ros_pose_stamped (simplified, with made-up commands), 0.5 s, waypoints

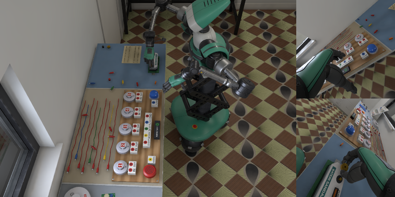R 411 -51 67, -1 0 -100, 29 96 -1, 17, tips 15 32 123, 24 64 124, 6 65 125, -10 41 58, -21 40 53. L 359 375 245, 0 0 -100, -97 26 0, 96, tips 15 12 123, 21 -106 124, 4 -106 125, -13 -107 122, -28 -104 102. Base. Camera 708 1504 1563, -10 -63 -77, -98 20 -4
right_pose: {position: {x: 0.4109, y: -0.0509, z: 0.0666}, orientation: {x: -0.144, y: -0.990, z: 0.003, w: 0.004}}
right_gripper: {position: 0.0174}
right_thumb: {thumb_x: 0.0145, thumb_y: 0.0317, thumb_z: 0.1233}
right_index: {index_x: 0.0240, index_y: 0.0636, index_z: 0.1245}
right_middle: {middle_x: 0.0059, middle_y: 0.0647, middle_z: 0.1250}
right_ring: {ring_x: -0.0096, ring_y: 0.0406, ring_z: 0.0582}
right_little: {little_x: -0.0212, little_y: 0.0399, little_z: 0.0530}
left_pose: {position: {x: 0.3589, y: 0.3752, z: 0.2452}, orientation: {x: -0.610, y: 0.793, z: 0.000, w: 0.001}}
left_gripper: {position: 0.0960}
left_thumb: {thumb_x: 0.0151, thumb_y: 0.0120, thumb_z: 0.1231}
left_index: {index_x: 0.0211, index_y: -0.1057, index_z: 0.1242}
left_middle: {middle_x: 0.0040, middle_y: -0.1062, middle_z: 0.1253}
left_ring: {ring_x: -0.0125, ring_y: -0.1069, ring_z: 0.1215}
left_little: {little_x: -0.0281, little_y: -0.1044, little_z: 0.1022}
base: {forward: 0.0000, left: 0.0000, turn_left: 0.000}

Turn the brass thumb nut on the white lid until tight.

right_pose: {position: {x: 0.4123, y: -0.0511, z: 0.0672}, orientation: {x: -0.226, y: -0.974, z: 0.000, w: 0.001}}
right_gripper: {position: 0.0021}
right_thumb: {thumb_x: 0.0175, thumb_y: 0.0515, thumb_z: 0.1160}
right_index: {index_x: 0.0222, index_y: 0.0538, index_z: 0.1214}
right_middle: {middle_x: 0.0056, middle_y: 0.0527, middle_z: 0.1203}
right_ring: {ring_x: -0.0106, ring_y: 0.0418, ring_z: 0.0559}
right_little: {little_x: -0.0208, little_y: 0.0400, little_z: 0.0525}
left_pose: {position: {x: 0.3586, y: 0.3750, z: 0.2450}, orientation: {x: -0.611, y: 0.792, z: 0.000, w: 0.000}}
base: {forward: -0.0002, left: -0.0003, turn_left: 0.000}
